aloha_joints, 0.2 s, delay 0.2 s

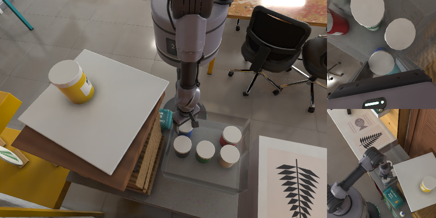R joints -10 72 100 -2 10 -41, 438 75 997, -1 0 -100, 75 -66 -1, 88. Torso joints 495. Camera 814 124 1841, -45 -18 -87, -24 97 -7
[-0.181, 1.262, 1.743, -0.034, 0.168, -0.718, 0.80, 0.495]

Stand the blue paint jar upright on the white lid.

[-0.182, 1.293, 1.722, -0.031, 0.149, -0.711, 0.80, 0.495]
